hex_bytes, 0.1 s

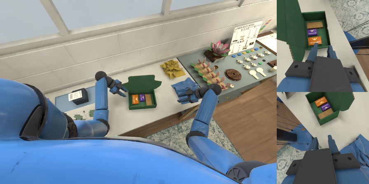R 308 714 359, -62 77 14, 22 0 98, 35. L -105 725 410, 62 78 -11, -21 3 -98, 35. Base. Head 13 60. Camera 930, 0 86 50, 100 0 0

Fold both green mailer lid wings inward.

800800800800800800A06800800800800800800A098AA7118B5800800
